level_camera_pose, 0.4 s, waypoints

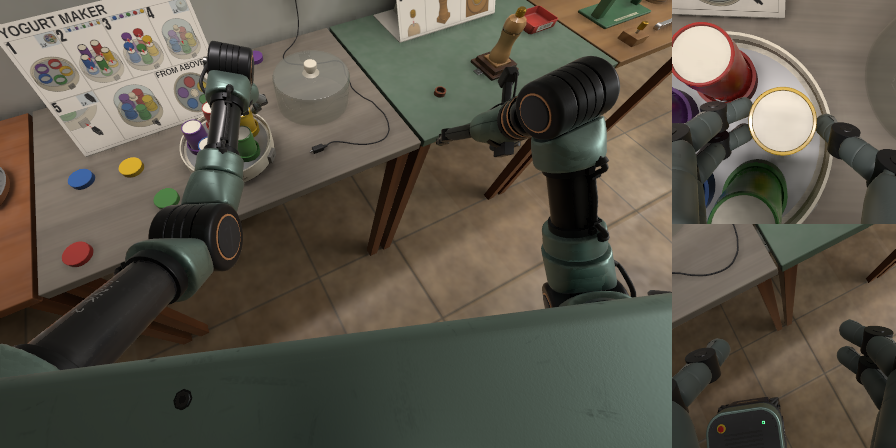R 255 431 407, -1 84 54, 100 0 1, 86, tips 0 -52 146, 12 51 147, -12 51 147. L -238 542 600, -23 86 45, 90 0 44, 48, tips 0 33 145, 12 -32 146, -12 -32 146. Base. Camera 638, 0 89 47, 100 0 0
R564608352499584554600500501086t500500500i500500500m500500500 L441635400477586545590500544048t500500500i500500500m500500500 B500500500

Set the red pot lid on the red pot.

L437627396476586544588500548088t500520500i500479500m500480500
